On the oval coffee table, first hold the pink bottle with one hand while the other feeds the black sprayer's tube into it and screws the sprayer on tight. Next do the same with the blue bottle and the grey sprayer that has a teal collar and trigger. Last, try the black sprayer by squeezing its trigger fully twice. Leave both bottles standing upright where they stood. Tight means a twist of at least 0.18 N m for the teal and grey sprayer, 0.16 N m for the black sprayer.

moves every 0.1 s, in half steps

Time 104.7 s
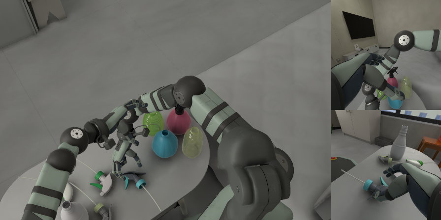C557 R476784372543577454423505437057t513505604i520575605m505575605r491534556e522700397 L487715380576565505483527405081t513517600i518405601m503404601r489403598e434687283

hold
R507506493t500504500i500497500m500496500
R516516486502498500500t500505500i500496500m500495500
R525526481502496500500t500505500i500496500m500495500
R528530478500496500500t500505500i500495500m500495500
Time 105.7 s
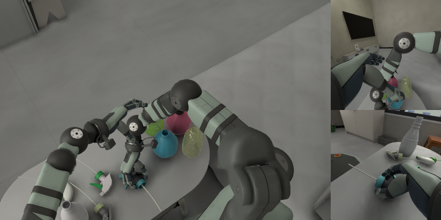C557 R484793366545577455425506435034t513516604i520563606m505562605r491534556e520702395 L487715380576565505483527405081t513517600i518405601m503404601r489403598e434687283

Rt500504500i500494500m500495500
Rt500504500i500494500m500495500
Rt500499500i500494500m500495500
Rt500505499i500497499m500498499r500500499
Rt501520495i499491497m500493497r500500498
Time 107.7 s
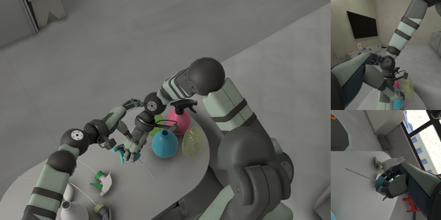C557 R481761378483599499446490417024t512520604i520558606m503556605r491535547e529663382 L487716381577563510490527404081t513517600i518405601m503404601r489403598e434687283

R518432531533482553500 L487534516494460483500
R522434531533482553500 L489558519493450479500
R524436532533480551500 L496584516495446477500
R527440534531480551500 L502602512495448477500e488578502
R531444535531482551500 L511612508495450479500e494588513
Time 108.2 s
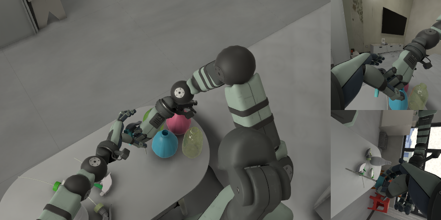C557 R486743388437575518465494406024t513520604i520558606m503556605r491535547e544653382 L485736386576549542538518409081t513517600i518405601m503404601r489403598e430700280

R535446534529484549500e536498517 L517614507495452481500e501594520
R545442537523486536500e573492523 L523612505496456483500
R559440541515490522500e596484518 L529612506496458483500
R577448538506496511500 L538608506496458483500
R586464531 L540600506496458483500
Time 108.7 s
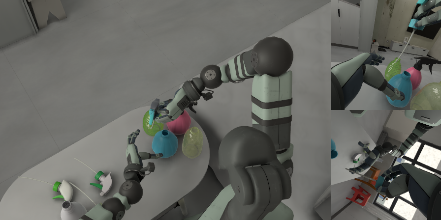C557 R501728399419554522474500403024t513520604i520558606m503556605r491535547e565649385 L493766389561540568573505432081t513517600i518405601m503404601r489403598e434728288

R574482517 L532578505496466487500
R553496508 L524550503497478492500
R526500502 L512524502501488496500
R508500499
hold
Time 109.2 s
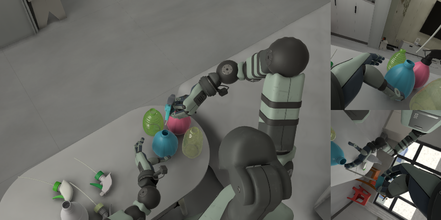C557 R510727401419554522474500403024t513520604i520558606m503556605r491535547e573648384 L497775390553538576582500443081t513517600i518405601m503404601r489403598e443742294

hold
hold
hold
R498498498t504533487r500501499 L498496498
hold
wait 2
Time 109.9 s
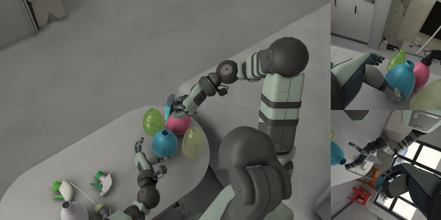C557 R510727401419555522474500403024t512520604i520557605m503556605r491536546e573648384 L496775390553538576582500443081t513517600i518405601m503404601r489403598e443741294

L505502507
L512506516500500498500
L521508525
L526510530500502498500e525516524
L524512528e525518522
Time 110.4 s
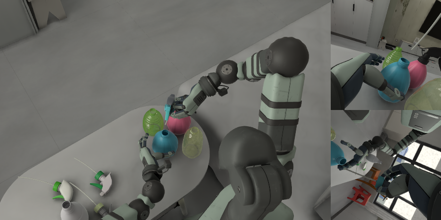C557 R510727401419555522474500403024t512520604i520557605m503556605r491536546e573648384 L501777396554537576582499442081t513517600i518405601m503404601r489403598e447744299

L519512523
L515508520
L514506516
L510504512
L507502507
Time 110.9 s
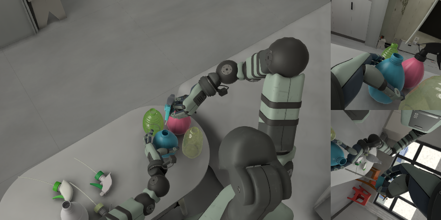C557 R510727401419555522474500403024t512520604i520557605m503556605r491536546e573648384 L505779401554537576582499442081t513517600i518405601m503404601r489403598e451746303

hold
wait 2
Lt500496502i500504502m500503502r500504502
L500498500t500494503i500505503m500504503r500505503
Li500505503m500504503r500505503
Lt500496502i500506502m500505502r500505502
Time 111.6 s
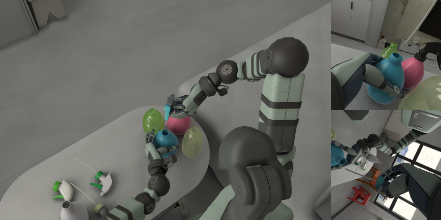C557 R510727401419555522474500403024t512520604i520557605m503556605r491536546e573648384 L505780401554537576582499442081t513512602i518408603m503407604r489407601e452746304

Lt500496502i500506502m500506501r500506501
Lt500496501r500505500
Lt500501500i500503501m500505500r500501500
Li500505500m500506500
Li500505500m500506500
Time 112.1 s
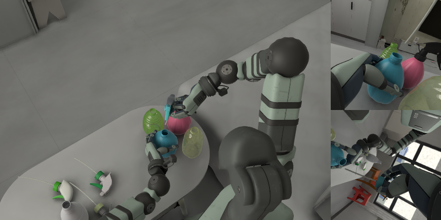C557 R510727401419555522474500403024t512520604i520557605m503556605r491536546e573648384 L505780401554537576582499442081t513512603i518418605m503416605r489412602e452746304

Li500504500m500500501
Ri497479492m502483492 Li500505500m500499500
Li500505500m500499500
Lt500492502i500503500m500502500r500502500
Rt505533486i498480493m499485493 Lt500477504i499509501m500507500r500504501
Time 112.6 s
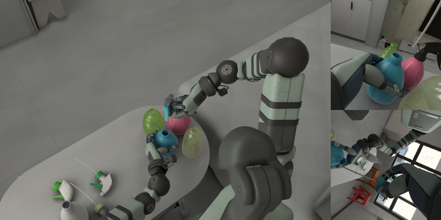C557 R510727401419555522474500403024t511520604i519557605m507557605r491536546e573648384 L505780401554537576582499442079t513510603i518421605m503416605r489413602e452746304

Lt501464503i499518500m500511500r501506501
Lt500463502i499522500m500512500r501507501
Lt500462501i499526498m500516499
Rt508533486 Lt499464500i499526498m500517499r500507501
Lr500507501
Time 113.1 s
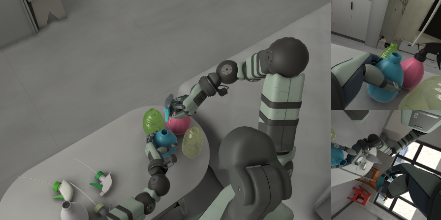C557 R510727401419555522474500403024t511520604i520557605m507557606r491536546e573648384 L505779401554537576582499442070t514503605i518423605m503418605r489415602e452746304

Lr500507501
L500500498
hold
L500502498
Rt507533486m498484492 L500504498
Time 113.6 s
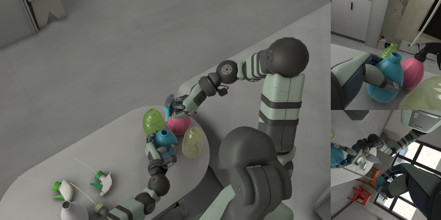C557 R510727401419555522474500403024t512520604i520557605m507557606r491536546e573648384 L505779401554537576582500442070t514503605i517423605m503419605r489416602e452746304

L500506498t497466500m501514499
L500508498
L500508498
L500508498
hold
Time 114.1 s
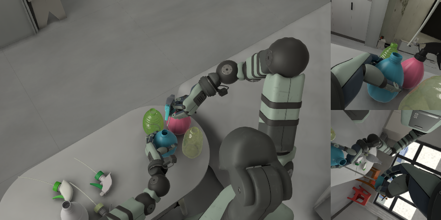C557 R510727400419555522474500403024t514520604i520557605m506557605r491536546e572648384 L505780401554537576582500442070t514504605i518424605m504419605r490416602e452746304

hold
R496506497496496501500
R494514497492494501500
R492522499490492501500
R490528499490492501500 Lt496466500i499524498
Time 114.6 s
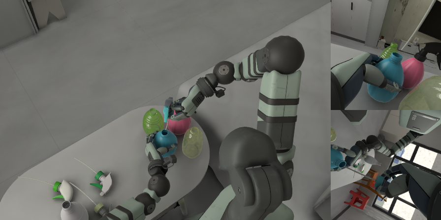C557 R509731400418555515479494402024t514520604i520557605m506557605r491536546e572652389 L505780401554537576582500442070t514504605i518424605m504419605r490416602e452746304

R492538497494494501500
R494544497
R493554495
R491564495
R493568495
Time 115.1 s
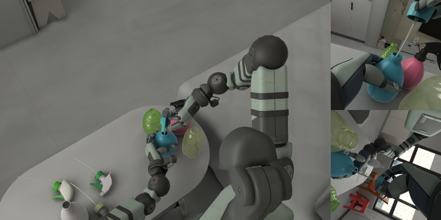C557 R506745399417555512481492402024t514520604i520557605m506557605r491536546e567661398 L505780401554537576582500442070t514504605i518424605m504419605r490416602e452746304

R495568495
R496560497
R498550498
R498536498 Lt495466500m500514500
R500524498
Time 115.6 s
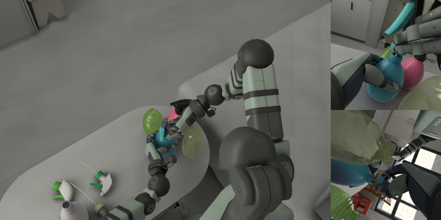C557 R505759399417555512481492402024t514520604i520557605m506557605r491536546e563672406 L505780401554537576582500442070t514504605i519424605m504419605r490416602e452746304

R500512498
hold
hold
Rt503533486
hold
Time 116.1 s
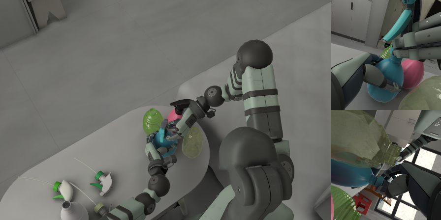C557 R506760399417555512481492402024t514520604i520557605m506557605r491536546e563674407 L505780401554537576582500442070t514504605i519424605m504419606r490416602e452746304

R500498500
R500500502500500502500
R500504502 Lt495467500
R502506500
R500506500
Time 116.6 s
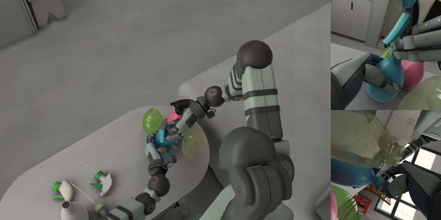C557 R506761399417554512481492402024t512520604i520557605m506557605r491536546e563675407 L505780401554537576582500442070t514504605i519424605m504419606r490416602e452746304

R500508500
R500508498
R500508498
R500498500t509532487m498482492 L500500498500500500500
hold
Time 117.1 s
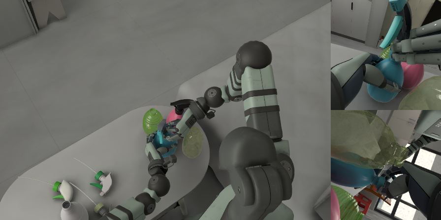C557 R506762399417554512481492402024t511520604i520557605m505557606r491536546e563676408 L505780402554537576582500443070t513504605i518424605m504419606r490416602e452746304

hold
R500498498
Lt496468501
hold
R501498496500498502500
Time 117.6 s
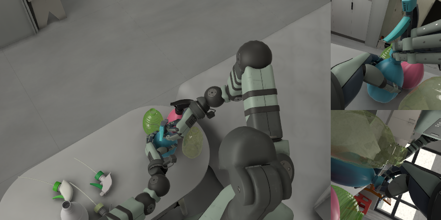C557 R506762399417554512481492402024t516519604i519557605m505555606r491536546e563676408 L505779401554537576582499443070t512505605i518425606m504420606r490416602e452746304

R503500496498498502500
R502502498498498502500t502534486m500485492
R500504498
R500504498 Lt498468501m500513499
R500504498t501533486i498481493
